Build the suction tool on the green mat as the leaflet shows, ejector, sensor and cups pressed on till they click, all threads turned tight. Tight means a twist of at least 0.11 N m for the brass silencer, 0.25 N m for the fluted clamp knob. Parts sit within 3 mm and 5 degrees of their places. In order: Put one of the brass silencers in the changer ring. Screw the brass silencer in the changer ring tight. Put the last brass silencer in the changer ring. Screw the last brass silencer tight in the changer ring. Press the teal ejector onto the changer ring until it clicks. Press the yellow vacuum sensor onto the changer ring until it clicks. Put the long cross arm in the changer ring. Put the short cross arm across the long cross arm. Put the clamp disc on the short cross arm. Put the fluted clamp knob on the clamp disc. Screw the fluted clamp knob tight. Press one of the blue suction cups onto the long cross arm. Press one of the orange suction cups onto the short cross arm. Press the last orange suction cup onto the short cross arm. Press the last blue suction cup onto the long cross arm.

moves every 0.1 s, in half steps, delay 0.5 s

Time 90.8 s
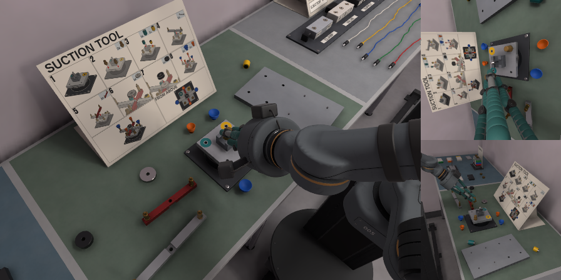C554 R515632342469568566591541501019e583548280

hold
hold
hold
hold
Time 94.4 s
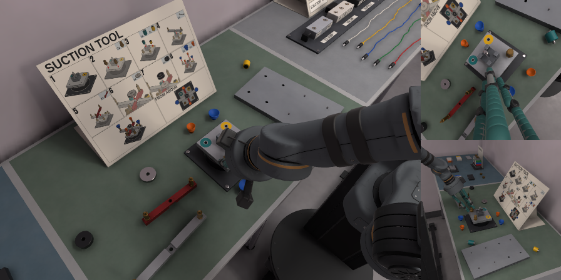C554 R515643341481587546576484562030e574547290

R498498507474420474500
R499500502476426480500
R501504502477434486493
R501506502483454492500
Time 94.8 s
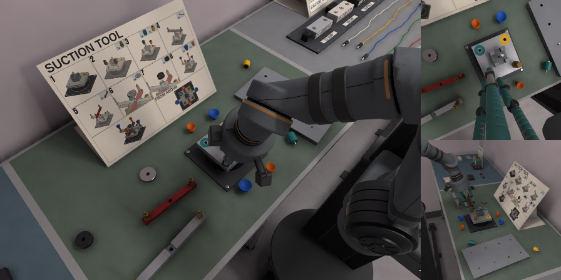C554 R515643342489596527529477593030e570547301

R499506502491478496500
R500504500498492499500
hold
hold
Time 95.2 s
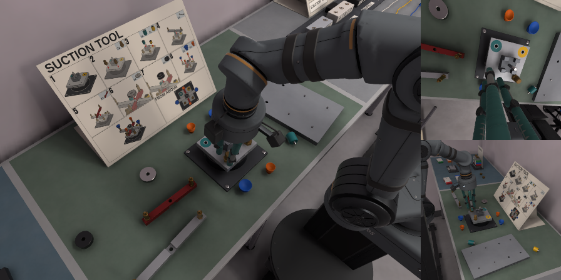C554 R514642343497600506471493595030e563548314

R500500500500500500486
hold
hold
hold
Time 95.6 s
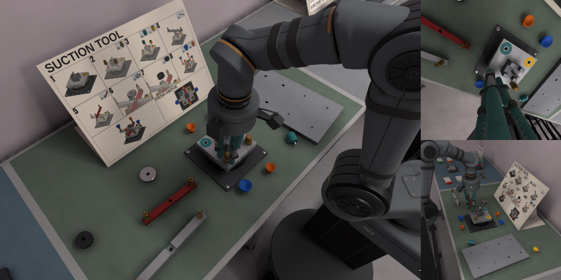C554 R514644343500600500456500590023e562548317

hold
hold
R500500500500502500500
R500500500500534500504
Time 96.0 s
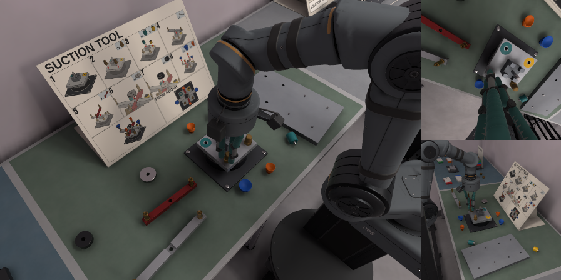C554 R514644343500600500456500590016e562548317

R499500498500578500500
R499500498500602500500
R499500498500608500500
R500500500500610500500
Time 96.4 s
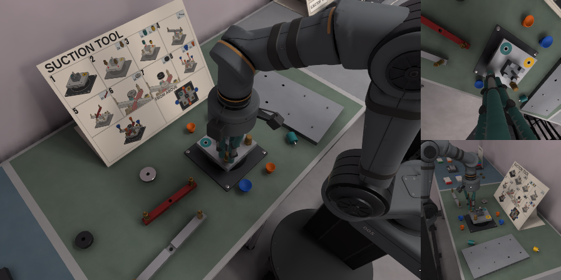C554 R514644343500600500459500591015e562548317

R500500500500610500500
R500500500500610500500
R499500498500610500500
R499500498500612500500
